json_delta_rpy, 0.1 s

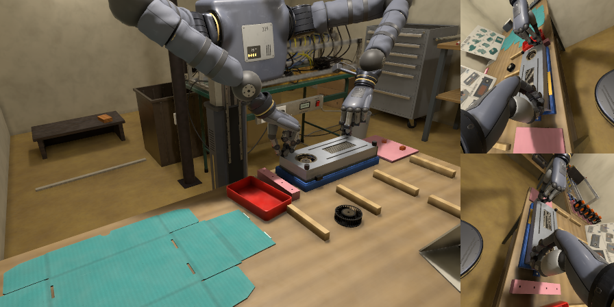R 410 -133 74, 0 0 -100, 31 95 0, 2, tips 15 36 124, 24 54 126, 5 53 125, -10 43 56, -22 42 51. L 418 123 73, 0 0 -100, -35 94 0, 4, tips 14 -36 124, 24 -55 125, 6 -55 125, -10 -42 56, -22 -42 51. Base. Camera 1061 -686 468, -78 46 -43, 53 85 -4

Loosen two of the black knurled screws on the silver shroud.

{"right": {"rotation": {"roll": 0.0, "pitch": -0.1, "yaw": 3.1}, "grip": 0.00, "thumb": {"thumb_x": -1.1, "thumb_y": -0.1, "thumb_z": -0.4}, "index": {"index_x": 0.1, "index_y": 1.3, "index_z": 0.4}}, "left": {"position": {"x": -0.7, "y": 0.0, "z": -0.3}, "rotation": {"roll": 0.0, "pitch": 0.0, "yaw": 3.2}, "grip": 0.00}}
